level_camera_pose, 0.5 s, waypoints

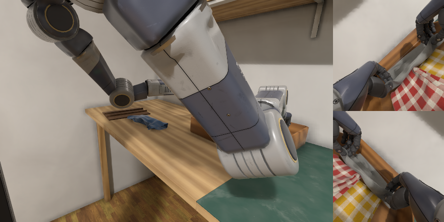R 397 259 633, 19 96 22, 62 -29 73, 1, tips 16 41 122, 21 57 124, 4 58 124, -13 54 122, -27 57 109. L 285 260 790, 28 96 11, -89 30 -35, 0, tips 16 -42 122, 21 -57 125, 4 -56 124, -13 -53 121, -28 -55 109. Base. Camera 1070, 0 27 96, 100 -1 0
R599565408519596522562471573001t500500500i500500500m500500500r500500500l500500500 L571565448528596511411530465000t500500500i500500500m500500500r500500500l500500500 B500500500

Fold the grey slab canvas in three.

R604556412526592531559460570000t500505498i500497499m500498500 L576556451538591515415540466000t501494498i500504498m500502499
